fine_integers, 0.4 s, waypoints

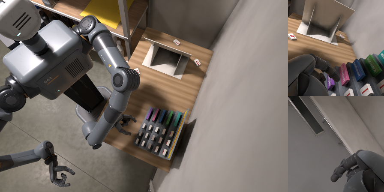R 420 -368 116, 87 44 -21, 47 -87 14, 23, tips 16 19 123, 26 74 125, 6 44 75, -13 40 67. L 468 51 171, 81 30 -50, 44 -88 18, 38, tips 17 -9 123, 27 -83 125, 6 -44 74, -13 -40 66. Base. Camera 614 0 1145, -21 22 -95, 72 69 0
42022,-36815,11571,-21915,-6927,-18302,2327,1629,1898,12337,2597,7382,12512,560,4369,7451,-1307,3982,6661,46794,5087,17142,-25575,-7508,-15266,3816,1659,-908,12327,2688,-8335,12465,560,-4412,7394,-1311,-4019,6633,0,0,0

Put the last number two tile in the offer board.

42037,-36805,11570,-21926,-6925,-18292,2363,1583,1916,12337,2550,7389,12508,560,4397,7433,-1309,3981,6671,44539,4303,19965,-25512,-7532,-15272,3853,1683,-906,12318,2668,-8368,12465,560,-4399,7445,-1316,-4019,6677,8,3,-2
